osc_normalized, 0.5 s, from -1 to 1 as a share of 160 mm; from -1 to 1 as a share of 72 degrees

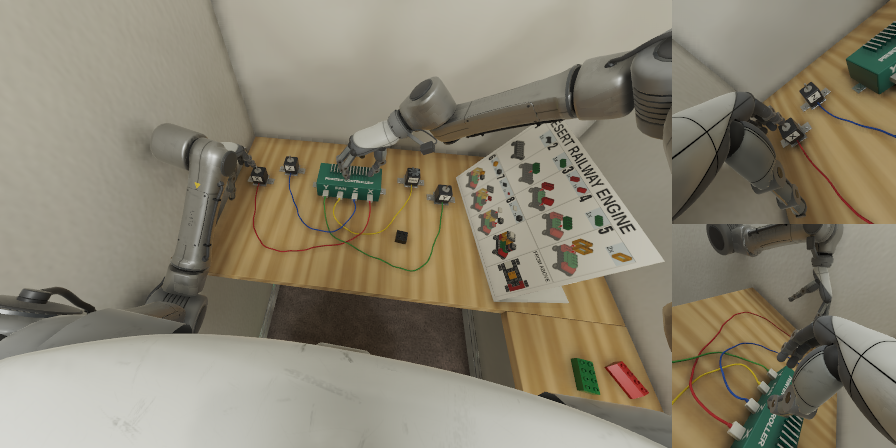R 602 31 157, 1 13 -99, -22 97 12, 49, tips 13 18 134, 26 83 135, 6 83 135, -11 43 72. L 558 353 121, 0 0 -100, -100 0 0, 104, tips 9 10 133, 25 -112 135, 6 -113 135, -11 -113 131. Camera 124 12 663, 52 9 -85, 17 -99 0

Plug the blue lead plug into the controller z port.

done
